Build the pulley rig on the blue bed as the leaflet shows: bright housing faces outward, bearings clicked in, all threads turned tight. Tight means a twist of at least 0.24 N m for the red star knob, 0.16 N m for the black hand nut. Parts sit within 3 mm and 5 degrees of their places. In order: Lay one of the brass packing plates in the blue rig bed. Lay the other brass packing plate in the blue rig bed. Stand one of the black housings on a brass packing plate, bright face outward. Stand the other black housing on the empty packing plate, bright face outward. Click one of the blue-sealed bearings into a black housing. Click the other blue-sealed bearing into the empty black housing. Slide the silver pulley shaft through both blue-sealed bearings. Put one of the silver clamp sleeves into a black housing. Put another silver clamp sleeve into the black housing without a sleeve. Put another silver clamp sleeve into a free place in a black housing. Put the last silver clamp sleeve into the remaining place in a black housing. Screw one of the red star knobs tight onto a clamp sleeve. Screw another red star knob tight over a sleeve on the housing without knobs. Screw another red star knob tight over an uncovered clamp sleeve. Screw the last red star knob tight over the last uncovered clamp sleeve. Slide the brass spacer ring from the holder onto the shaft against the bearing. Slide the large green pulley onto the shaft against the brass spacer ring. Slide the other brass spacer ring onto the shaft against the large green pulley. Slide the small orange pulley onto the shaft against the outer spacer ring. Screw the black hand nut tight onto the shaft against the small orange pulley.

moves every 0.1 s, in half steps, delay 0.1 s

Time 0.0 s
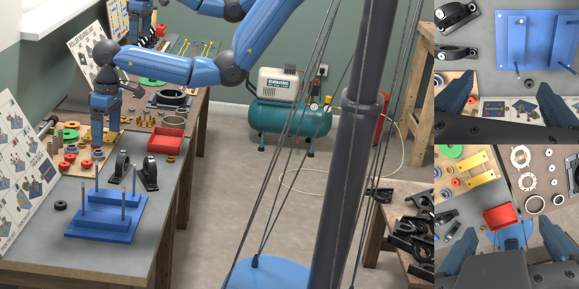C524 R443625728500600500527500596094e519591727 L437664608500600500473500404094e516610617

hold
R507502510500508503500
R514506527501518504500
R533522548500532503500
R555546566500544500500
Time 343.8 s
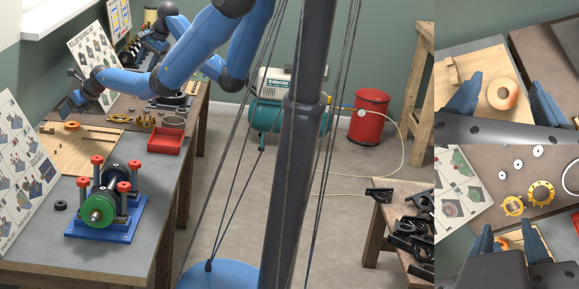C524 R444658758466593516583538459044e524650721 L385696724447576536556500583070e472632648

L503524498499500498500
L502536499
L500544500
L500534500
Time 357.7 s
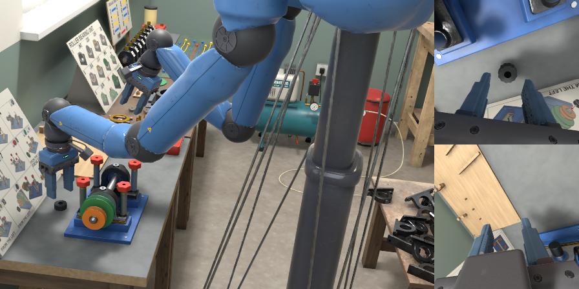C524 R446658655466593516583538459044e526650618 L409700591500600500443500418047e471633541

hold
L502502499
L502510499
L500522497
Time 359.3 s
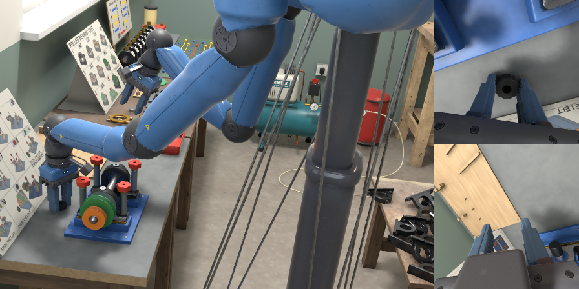C524 R446658655466593516583538459044e526650618 L409710591500600500444500417032e470631542

hold
L500500500
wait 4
R503496483500496500500 L501486502503494500500
R505496459500490500500 L501468502507484500500
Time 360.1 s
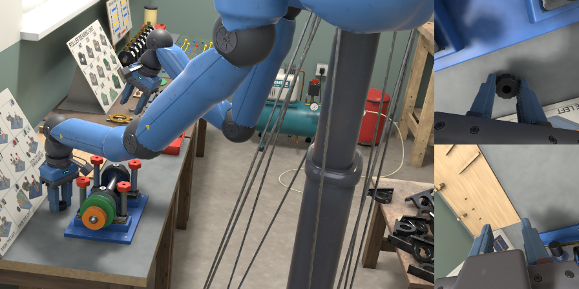C524 R446658654466593515583538459044e526650618 L410710591500600500444500417032e470631542

R508518430501482502500 L503446500516458495500
R512542405501478502503 L504426499526432491500
R516556389501476504500 L508414494531418485500
R515562388501474504500 L511408487534414478500
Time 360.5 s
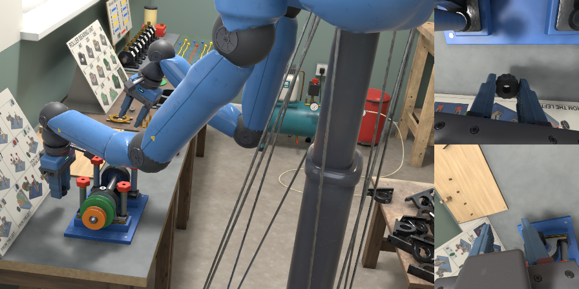C524 R448664637463592511588539472044e534651613 L410697591501599516480515403032e474636536

R511566393501474504500 L515410479536414471500
R505568405501474504500 L516414471535414467500
R499558434500480503500 L521422460532416459500
R496542464500488503500 L523428451533420454500
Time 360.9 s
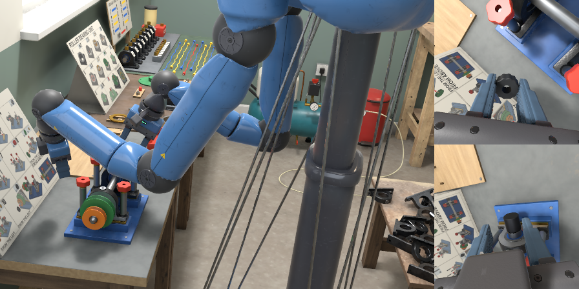C524 R450679615459591505590541489047e549652610 L413677585503590543547536420032e480642526

R495522484 L528442440534424448500
L531454430534426441500
R500500500 L535470425533430436500
L537486421531434433500
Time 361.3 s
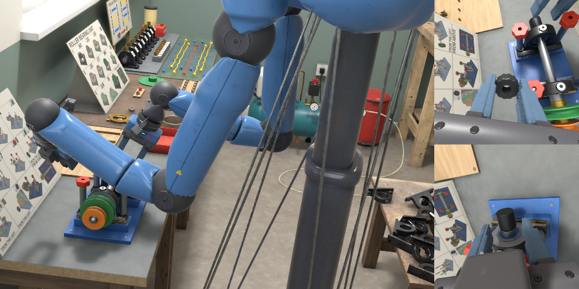C524 R449683612458591504590542492047e551651611 L420665571506575566593520470032e488647514

L537502421530440429500
L535514422530446426500
L533526426531450423500
L531536430530456419500
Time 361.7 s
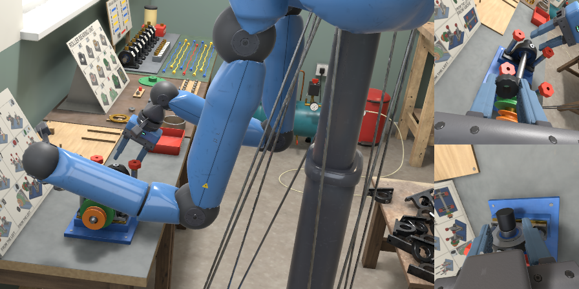C524 R449683612458591503590542492047e551651611 L428666554507553584594467513032e500651507

L533546436529462414500
L532552442528468413500
L529560452528474413500
L527566463528480413500
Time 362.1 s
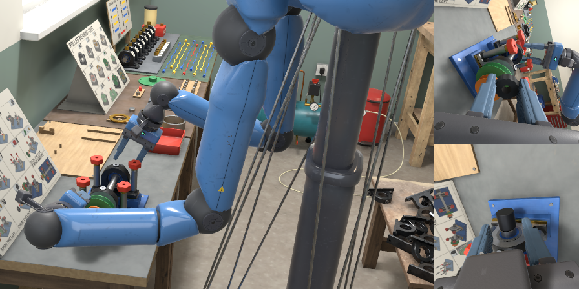C524 R449683612458591503590542492047e551651611 L435677540508527596547414520032e506651504

L525564490526488414500
L521554515522492422500
L513534525514496448500
L508514524507500475500
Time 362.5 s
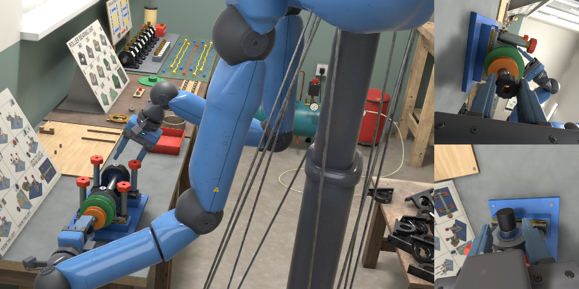C524 R449683612458591503590542492047e551651611 L440690539508502600487401503032e502651502

L503502515501500492500
hold
hold
hold
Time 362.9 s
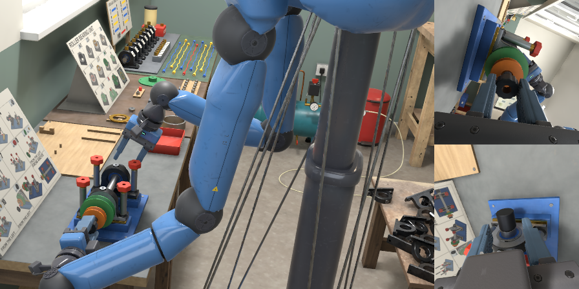C524 R449683612458591503590542492047e551651611 L440690541508500600480402502032e502651503

R494508502500498500500 L500500500
R490520503
R484534505
R480542503
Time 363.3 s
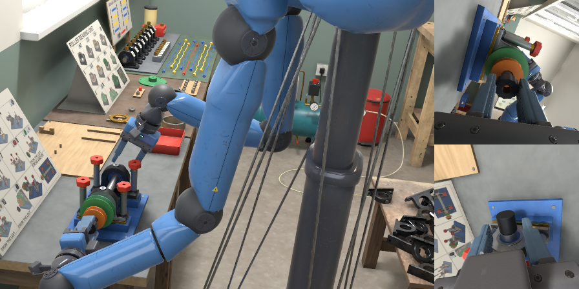C524 R448686613458591503590542493047e550651611 L440690541508500600480402502032e502651503

R484532502
R491518501
hold
hold
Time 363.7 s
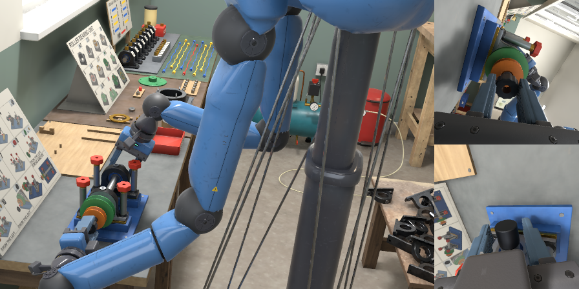C524 R444692613458591503590542493047e549652611 L440691541508500600480402502032e502651503

R502498499500500500460
R502500499500500500460
R500500500500500500460
hold
R500500500500500500466
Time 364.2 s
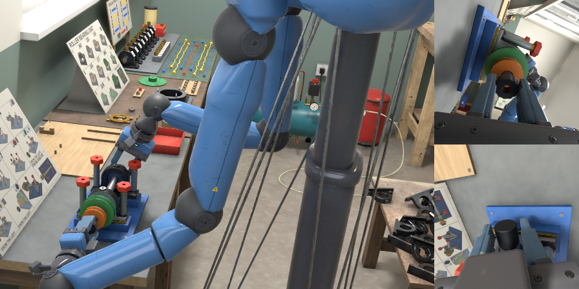C524 R445692613458591503590542493034e549652611 L440690541508500600481402502032e502651503

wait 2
R499500498
R499500496
hold
R500500493
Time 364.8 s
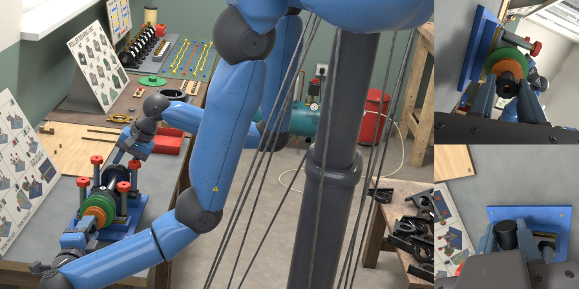C524 R445692613458591503590542493031e549652611 L440690542508500600481402502032e502651503

hold
hold
hold
hold
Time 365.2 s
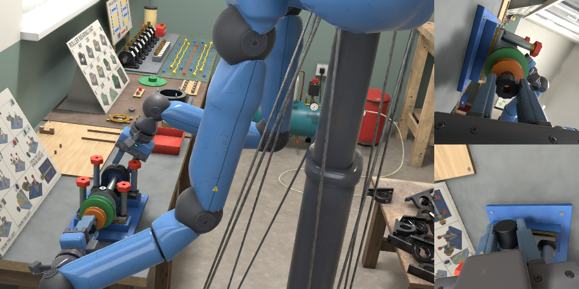C524 R445692612458591503590542493031e549652611 L440690542508500600481402502032e502651503

L500500503
L498500507
L499500508
L501498509
L501500509
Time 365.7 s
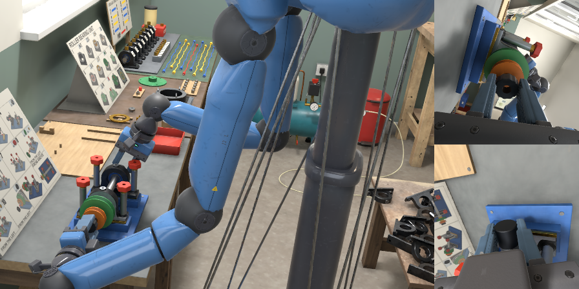C524 R445692612458591503590542493031e549652611 L440690543508500600481402502032e502651503

L500500507
L500500507
L500500507
L501500504
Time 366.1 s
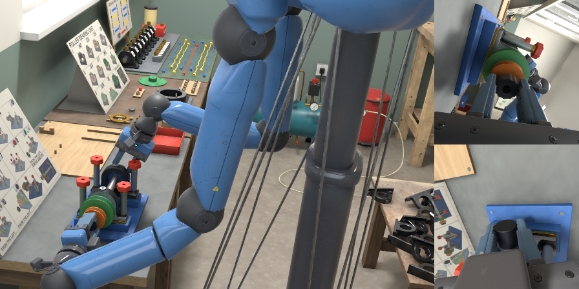C524 R445692612458591503590542493031e549652611 L440690545508500600481402502032e503651503

hold
hold
L501500504504500546505
L501500504508500596500
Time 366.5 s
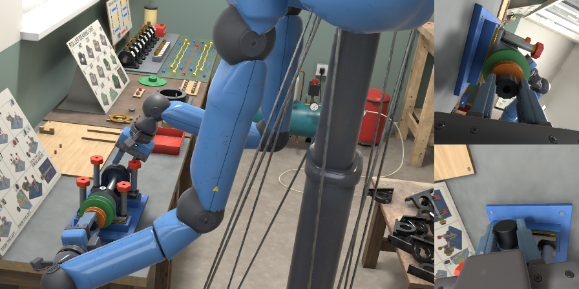C524 R445692612458591503590542493031e549652611 L440690545508500600485401501032e503651503

L501500504510500612500
L500500503509500615500
L498500504509500615500
L499500506509500615500
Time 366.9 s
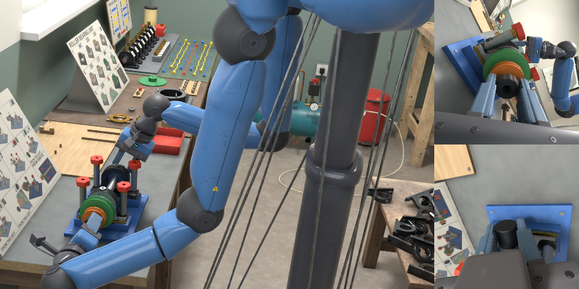C524 R445692612458590503590543493031e549652611 L440691545508500600564423495033e503651503

L499500506509500615500
L498500504508500613500
L498500504508498613500
L498500504508498616500
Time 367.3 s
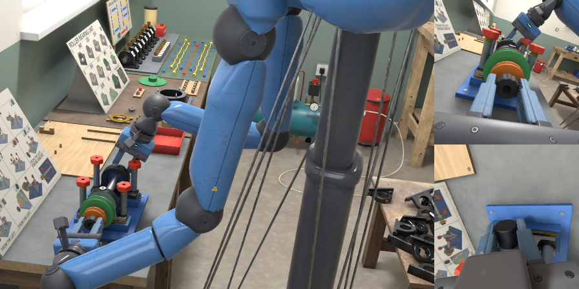C524 R445692612458590503590543493031e549652611 L440691545508500600600499492033e502651503

L498500504508500616500
L498500504509500615500
L499500506509498615500
L499500506508498613500
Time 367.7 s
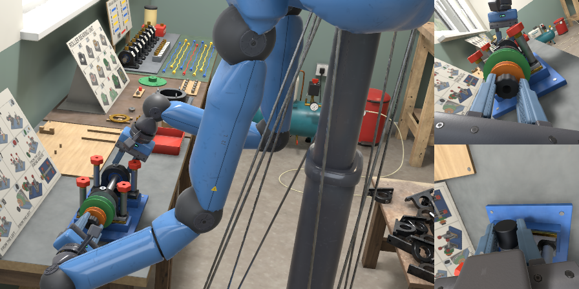C524 R445692612458590503590543493031e549652611 L440691545509499600565576495033e502651503

L499498506508498613500
L499498506508498616500
L499498506508500616500
L501498504509500615500
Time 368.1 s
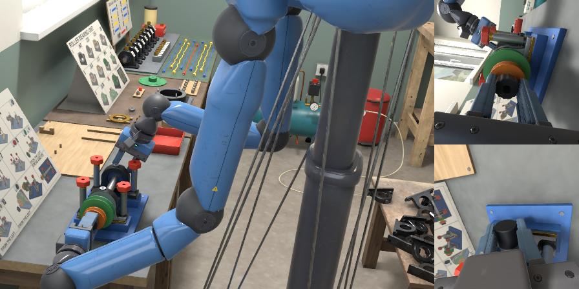C524 R445692612458591503590543493031e549652611 L440690545508500600485599502033e503651503

L501500504509500615500
L501500504509498615500
L501500504509498615500
L501500504506500614500
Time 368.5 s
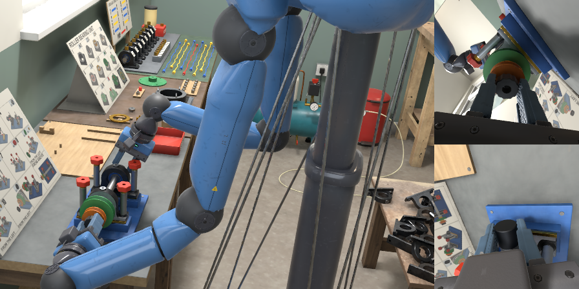C524 R445692612457590503590543493031e549652611 L440690545508499600415552507033e502651503

L501500504506498614500
L501500504509498615500
L501500504509500615500
L501500504507498609510
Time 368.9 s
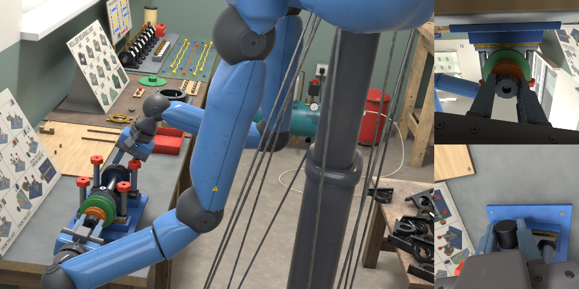C524 R445692612458590503590543493031e549652611 L440690545508500600405468508033e503651503

L501500504506498580500
L501500504504500539500
L500500503498500474500
L499498498493500416500
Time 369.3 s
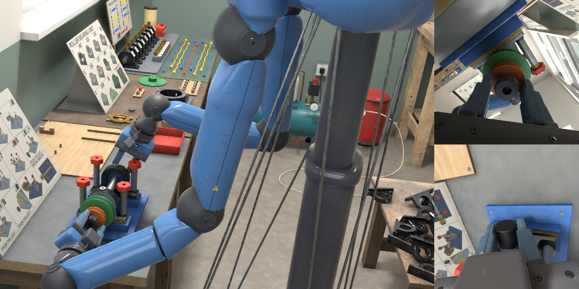C524 R445692612458590503590543493031e549652611 L440690546508500600428431506043e503651504

L499498498491500393500
L499500498492500387500
L499500498492500387500
L499500498492500387500
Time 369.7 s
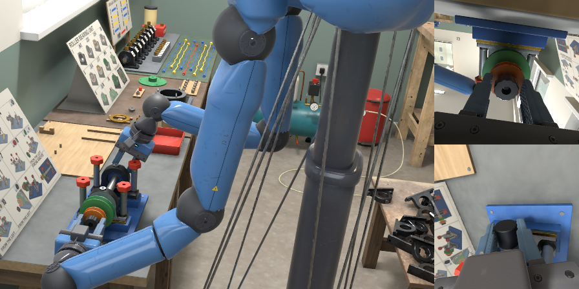C524 R445692612458591503590543493031e549652611 L440690546508500600400505508043e503651504

L500500500492500387500
L500500500492500387500
L500500500492500387500
L500500497492500387500
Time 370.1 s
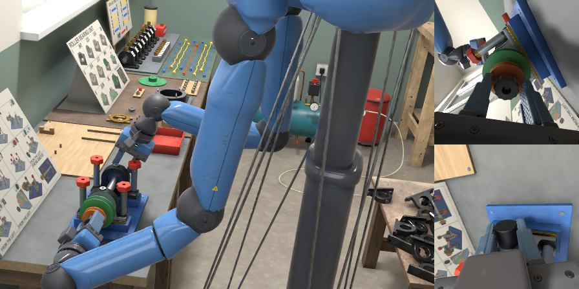C524 R445692612458591503590543493031e549652611 L440690546508500600440580505043e503651503

L500500497492500387500
L500500500492500387500
L500500500492502387500
L500500500492502387500
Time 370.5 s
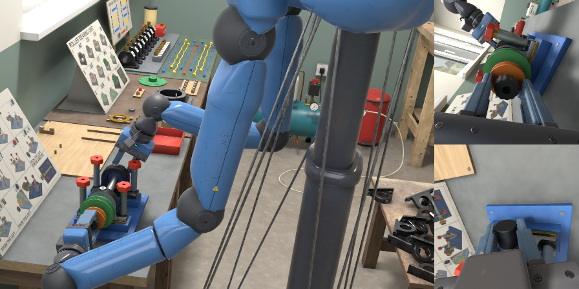C524 R445692612458591503590543493031e549652611 L440690546508500600522598498043e503651503

L500500500492500387500
L502500499490500388500
L500500497492500387500
L499500498492500387500
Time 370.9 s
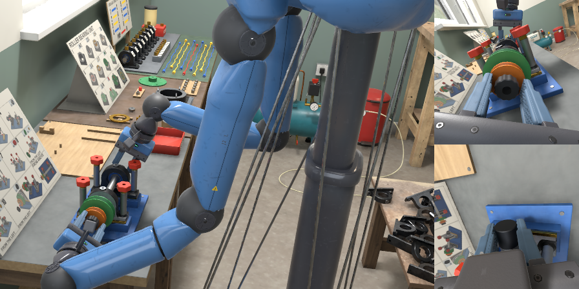C524 R445692612458591503590543493031e549652611 L440691546508500600588547492043e503651503

L500498500492500387500
L500498500492500387500
L502500499492500387500
L502500499490500388500
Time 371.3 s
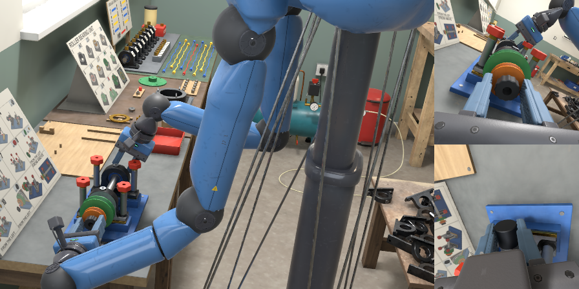C524 R445692612458591503590542493031e549652611 L440690546508500600592462492043e503651503

L500500500490500388500
L499500498492500387500
L499500498492500387500
L500498500491500393486
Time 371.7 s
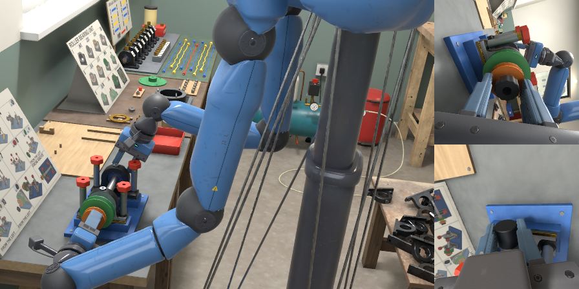C524 R445692612458591503590542493031e549652611 L440691546508500600531405497043e503651503

L500498500495500422500
L502500499497500455500
L499500498497500480500
L500500500
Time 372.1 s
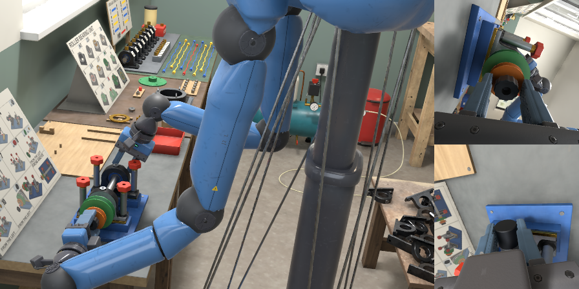C524 R445692612458591503590542493031e549652611 L440690546508500600481402501036e503651503

hold
hold
L500500500500500500495
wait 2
L500500500504500549500
L500500500508500596500
L500500500508500610500
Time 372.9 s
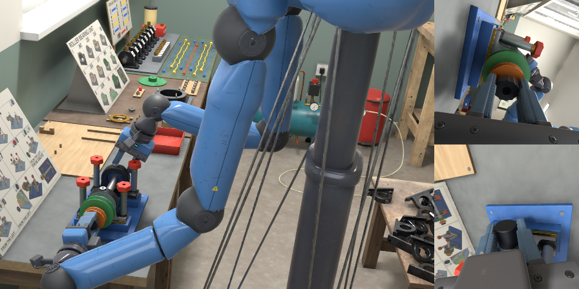C524 R445692612458591503590543493031e549652611 L440690546508500600495400500032e503651503

L500500500508500613500
L500500500508500613500
L500500500508500613500
L500500500508500613500
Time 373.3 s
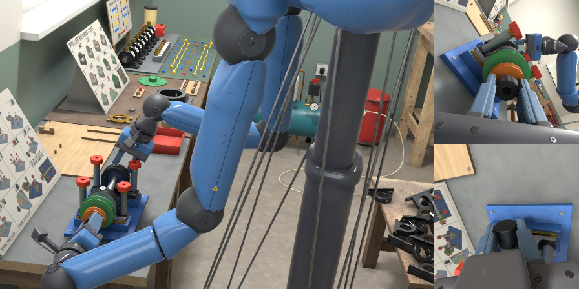C524 R445692612458591503590543493031e549652611 L440690546508500600572431494032e503651503

L500500500508498613500
L500500500508498613500
L500500500508500613500
L500500500508498613500
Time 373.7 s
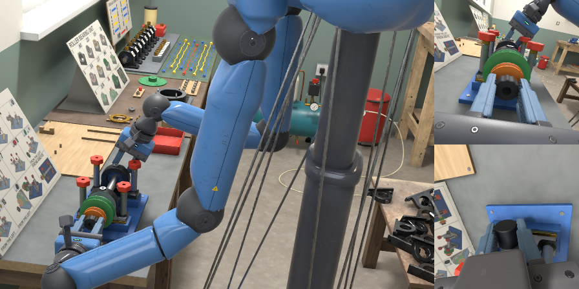C524 R445692612458590503590543493031e549652611 L440690546508500600599510492032e503651503

L498500501508498613500
L497500500508500613500
L497500500509500615500
L497500500508498613500
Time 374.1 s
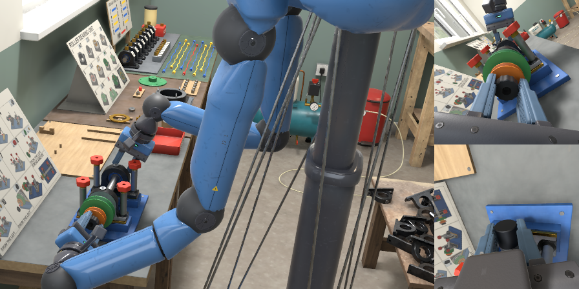C524 R445692612458590503590543493031e549652611 L440690546509500600556583495032e503651503

L497500500508498613500
L497500500508500613500
L498500501508500613500
L498500501508498613500
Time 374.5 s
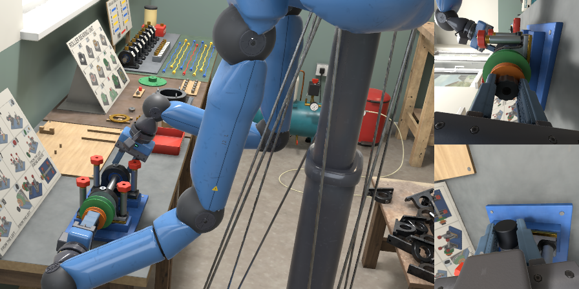C524 R445692612458590503590543493031e549652611 L440690546509500600473596502032e503651503

L499500498508498613500
L499500498508500613500
L498500501508500613500
L498500501508498613500
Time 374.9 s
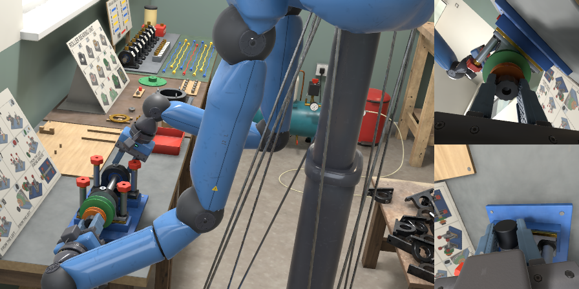C524 R445692612458590503590543493031e549652611 L440691546509500600410542508032e503651503

L500500500509498615500
L500500500508498613500
L500500500509498607510
L500500500506498580500
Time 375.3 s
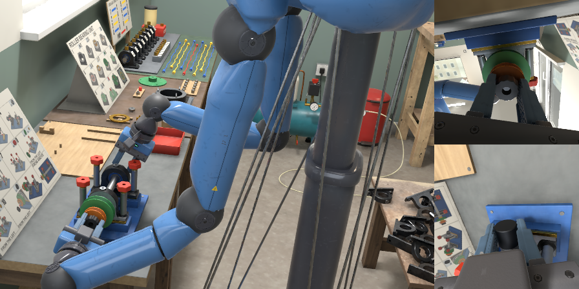C524 R445692612458590503590543493031e549652611 L440691546509500600410458508032e503651504

L500500500503498538500
L500500500497500472500
L499498498495500415500
L499498498493500391500
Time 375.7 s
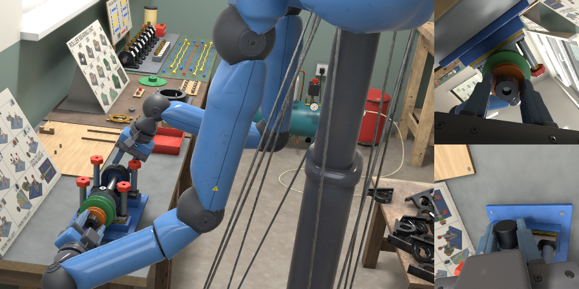C524 R445692612458590503590543493031e549652611 L440691546508500600423437507042e503651504

L500500500492500387500
L500500500492500387500
L500500500492500387500
L502500499492500387500
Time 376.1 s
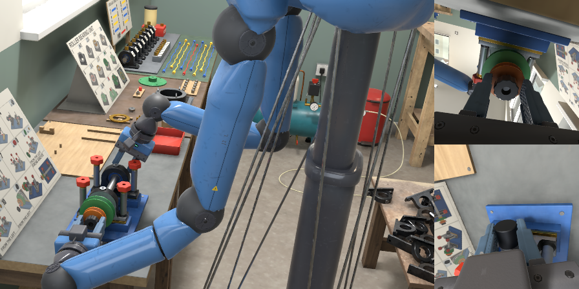C524 R445692612458591503590543493031e549652611 L440690546508500600402516508042e503651504

L502500499492500387500
L499500498492500387500
L499500498492502387500
L500498500492502387500
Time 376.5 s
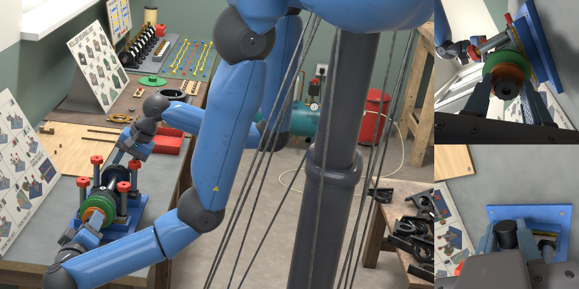C524 R445692612458591503590543493031e549652611 L440691546508500600449586504042e503651504

L500498500492500387500
L500500500490500388500
L500500500492500387500
L499500498492500387500
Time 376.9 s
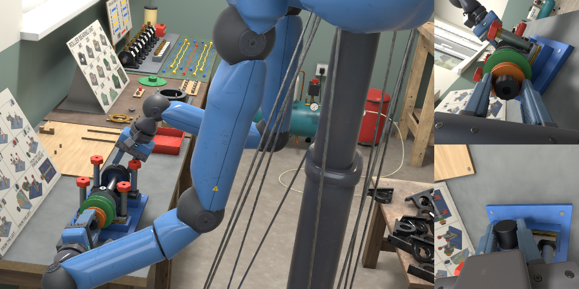C524 R445692612458591503590543493031e549652611 L440690546508500600532595497042e503651504

L500500497492500387500
L502500499492500387500
L500500500492500387500
L500498500492500387500
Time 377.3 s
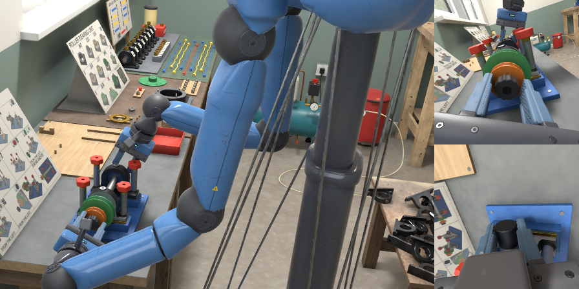C524 R445692612458591503590543493031e549652611 L440691546508500600593537493042e503651504

L500498500492500387500
L500500500492500387500
L499500498492500387500
L500500497490500388500
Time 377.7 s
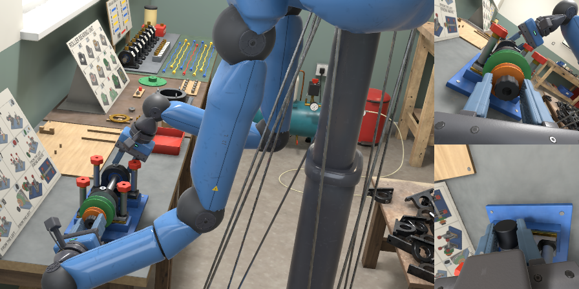C524 R445692612458591503590543493031e549652611 L440690547508500600588453493042e503651504

L502500499490500388500
L500500500492500387500
L500500500494500393486
L500498500495500422500
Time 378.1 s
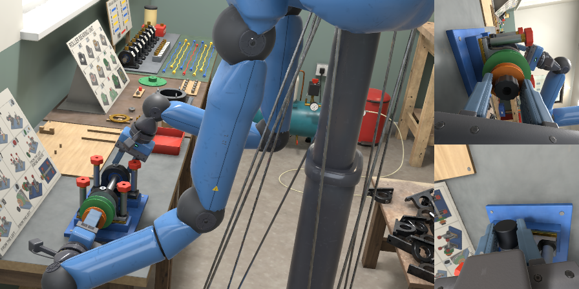C524 R445692612458591503590543493031e549652611 L440691546508500600521402498042e503651504

L500500500496500454500
L499500498497500480500
hold
hold
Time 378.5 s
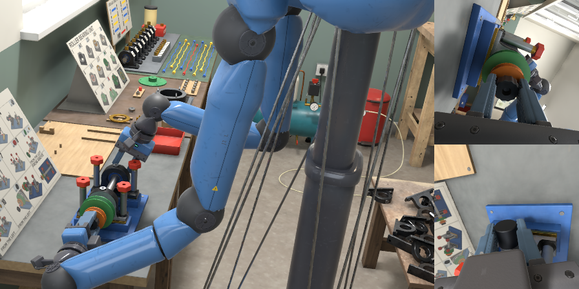C524 R445692612458591503590542493031e548652611 L440690546508500600480402502032e503651504

L500500497500500500496
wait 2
L500500500504500549500
L500500500508500596500
L502500499508500610500
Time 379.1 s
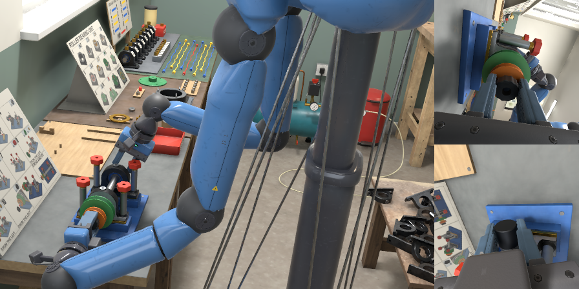C524 R445692612458591503590543493031e549652611 L440690547508500600506400499032e503651504

L502500499508500613500
L500500500508500613500
L500500500508500613500
L499500498508500613500
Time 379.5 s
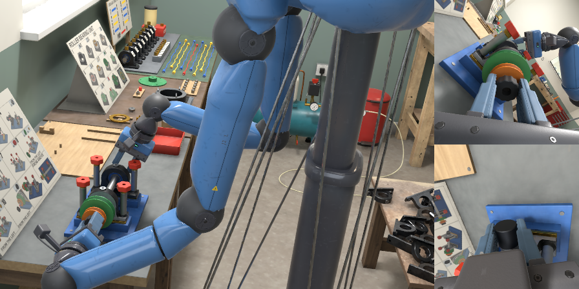C524 R445692612458591503590543493031e549652611 L440690547508500600579439493032e503651504

L499500498508498613500
L499502498508498613500
L499502498508498613500
L499502498508498613500
